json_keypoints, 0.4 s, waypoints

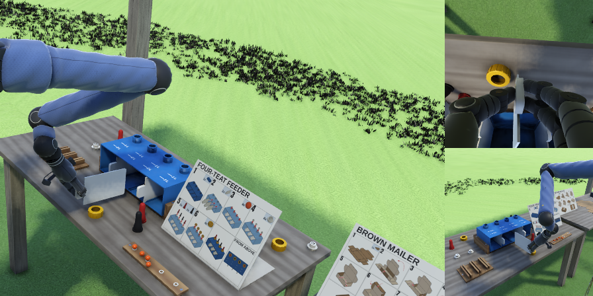R 560 -213 95, 46 -22 -86, 44 90 1, 6, tips 0 -14 175, 15 14 177, -15 14 178. Base. Camera -798 -1081 1093, 88 22 -43, 30 -94 14
{"arm": {"points": [505.4, -187.2, 198.8, 554.5, -224.9, 95.2, 565.8, -201.9, 95.4], "thumb": [0.0, -14.4, 175.3], "index": [15.2, 13.7, 177.2], "middle": [-15.2, 13.8, 177.5]}, "base": [0.0, 0.0, 0.000]}

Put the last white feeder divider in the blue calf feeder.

{"arm": {"points": [511.5, -194.1, 191.5, 567.5, -227.5, 90.2, 576.1, -209.5, 91.0], "thumb": [0.0, 8.8, 164.2], "index": [15.2, -7.1, 167.4], "middle": [-15.2, -7.1, 167.5]}}
